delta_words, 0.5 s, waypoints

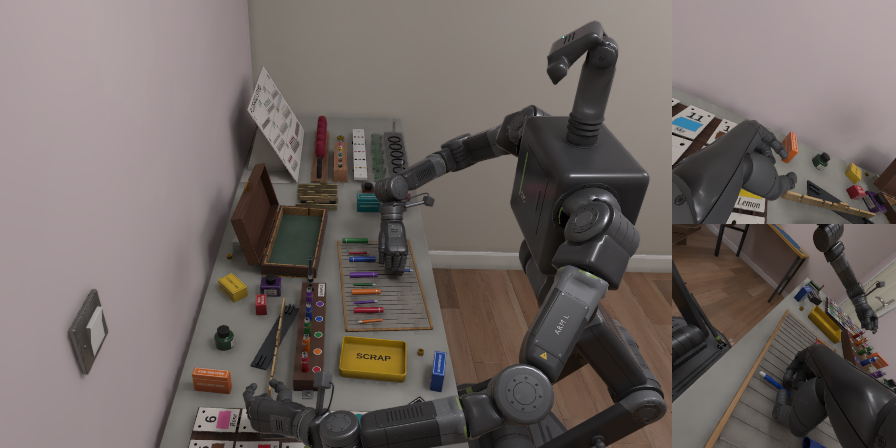R 181 973 1226, 0 100 -6, 5 -6 -100, 3, tips 18 34 107, 18 60 108, 6 43 74, -10 41 66, -21 39 60. L -125 887 755, -24 34 91, 97 0 26, 12, tips 15 -28 125, 15 -66 125, 6 -43 74, -10 -41 66, -21 -39 60. Base. Camera 980, 1 56 83, 100 -2 0

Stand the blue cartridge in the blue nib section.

R down 4 away 1t500499499i500500500m500500500r500500499l501499500 L right 0 close 1t500500500i500500500m500500501r500500500l501500499 B500500500
